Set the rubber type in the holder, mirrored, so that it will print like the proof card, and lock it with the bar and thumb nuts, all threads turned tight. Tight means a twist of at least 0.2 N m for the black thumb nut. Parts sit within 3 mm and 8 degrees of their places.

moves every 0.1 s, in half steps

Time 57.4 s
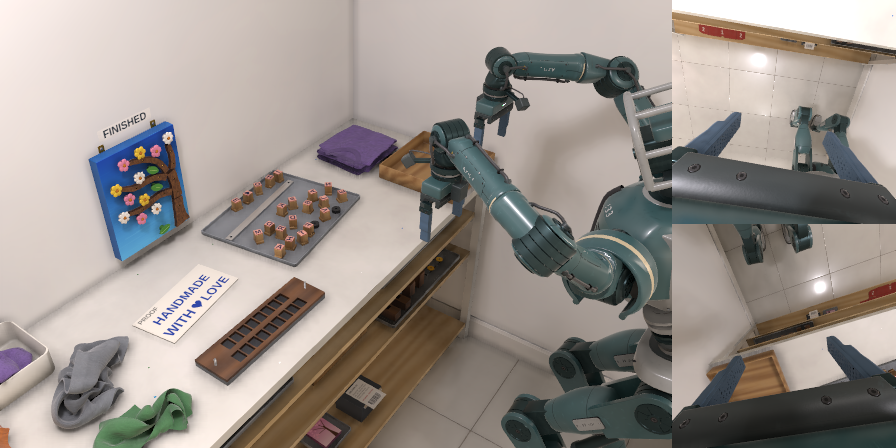C536 R592712628501600500435500424110e666670636 L551711537500600500564500577110e584673472

hold
R500494500 L500494500
R500482500e500482500 L500482500e500482500
R500464500e500464500 L500464500e500464500
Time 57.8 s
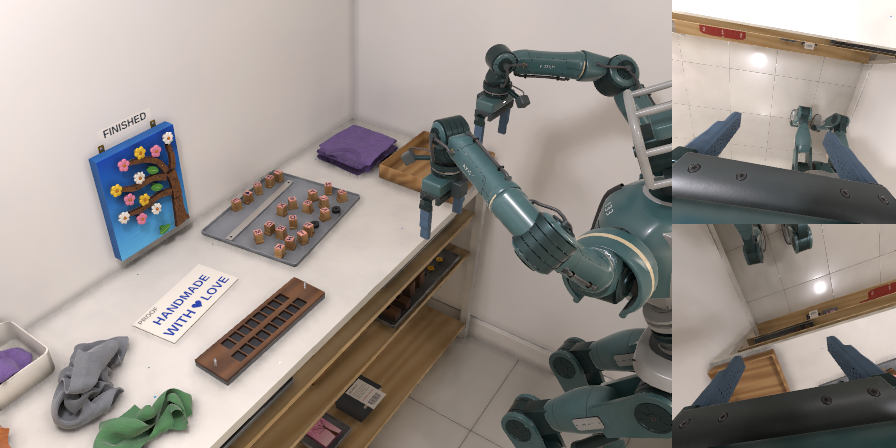C536 R592709628501600500435500424110e666668636 L551708537501600500564500577110e584672472

R500452500e500454498 L500452500e500454500
R500450500e498456498 L500450500e502454502
R500454500e498458498 L500454500e502456502
R500458500e500460500 L500458500e500458500
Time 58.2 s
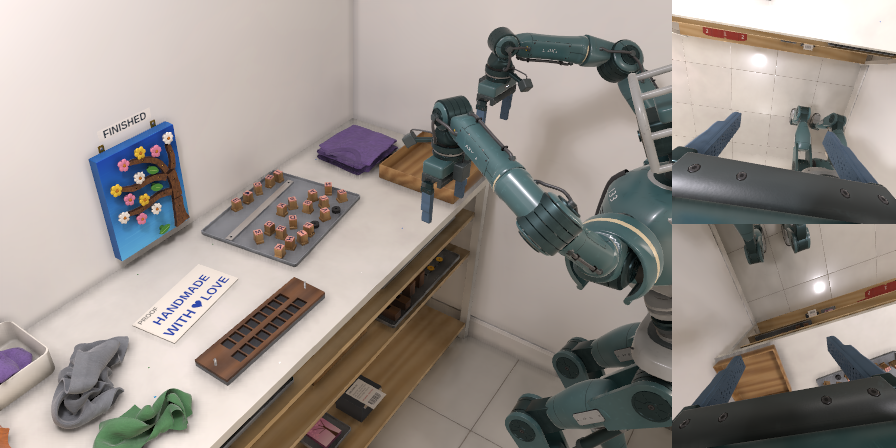C536 R592699628501600500435500424110e666659635 L551698537501600500564500577110e584662473

R500466500e500460502 L500466500e498462498
Re502470504 L500482500e496474496
R500496500
hold
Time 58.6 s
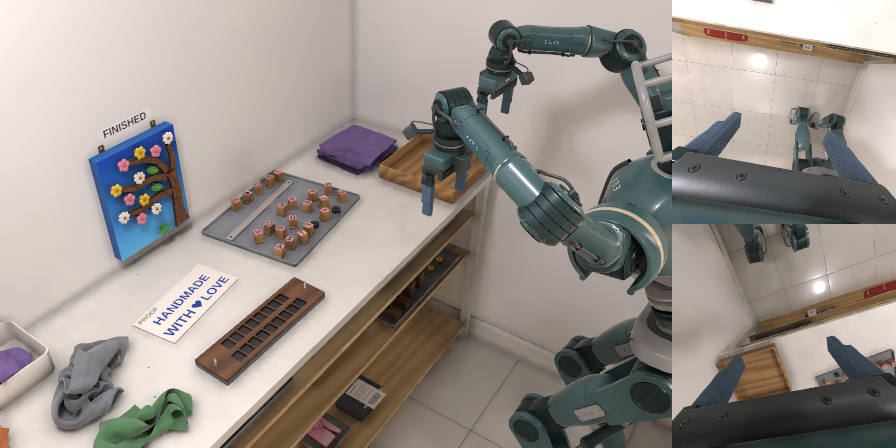C536 R592696628501600500435500424110e666653636 L551695537500600500564500577110e584657472

hold
hold
hold
R500500500 B502500503
B505501510
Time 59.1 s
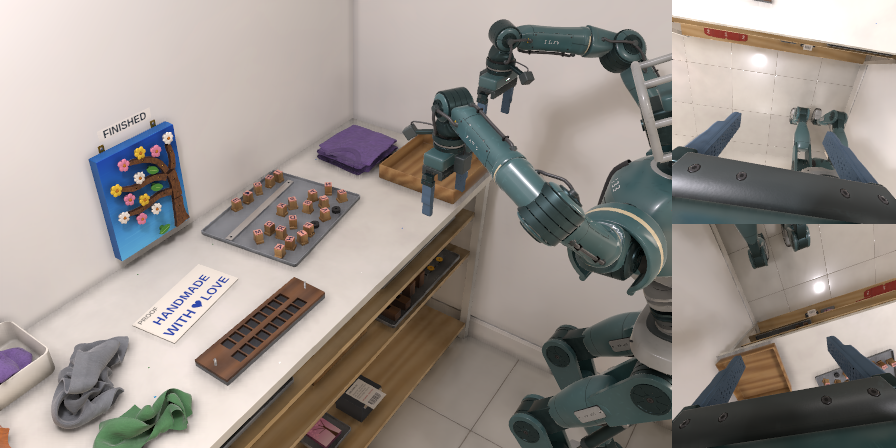C536 R592695628500600500436500424110e666653636 L551695537500600500564500577110e584657472

B510502519
B515503527
B520503535
B524504543
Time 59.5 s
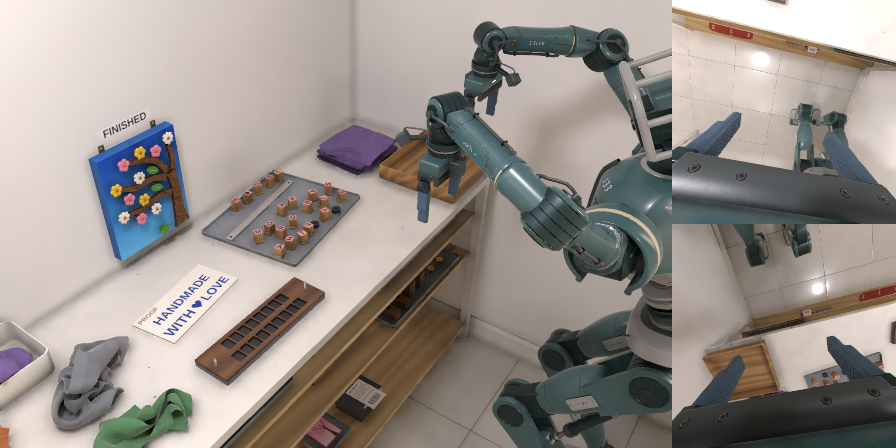C536 R581695624500600500441500419110e654653638 L547695530500600500558500581110e584657468

B527505550
B531506557
B534507564
B537508569
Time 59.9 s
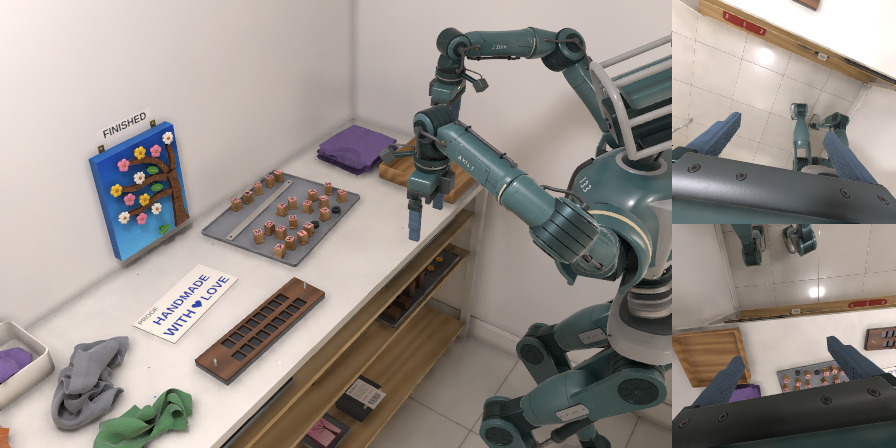C536 R557696613501600500456500410110e627653639 L539695515500600500544500590110e586657460

B539509573
B542509577
B543509580
B545510583
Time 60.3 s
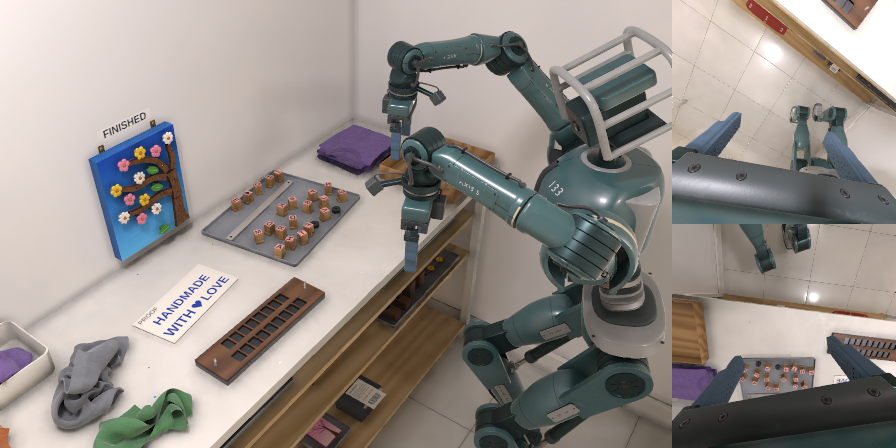C536 R529696592501600500477500403110e591653632 L533695493500600500523500597110e592657449

B545510584
B545510585
B545510584
B545510583
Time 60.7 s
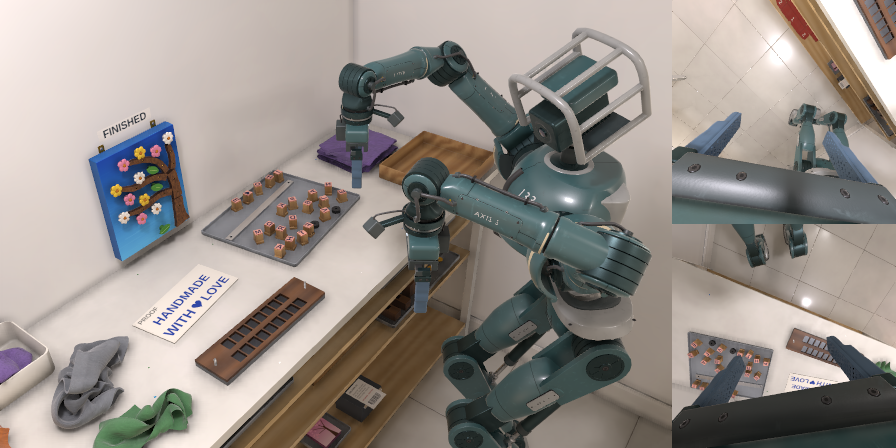C536 R504696562501600500502500400110e554653617 L533695467500600500498500600110e600657439

B544510581
B542509578
B539509574
B537508569
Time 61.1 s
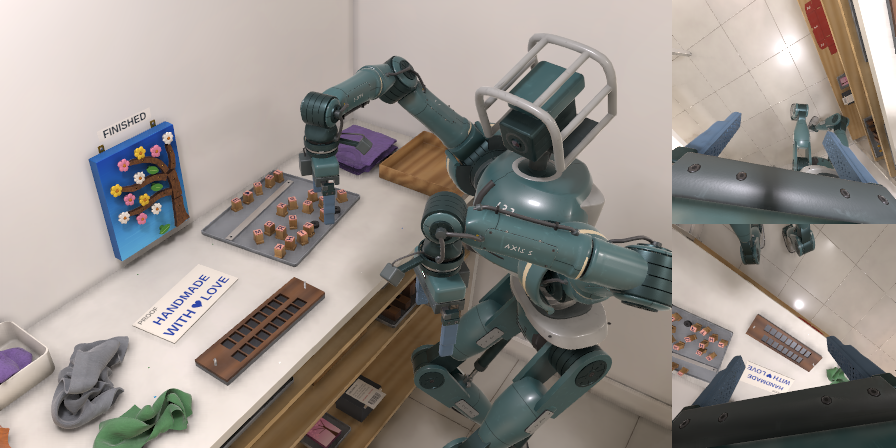C536 R487696529500600501525500403110e524653594 L538695443500600500475500597110e610657432

B534507563
B531506558
B528505552
B524504545
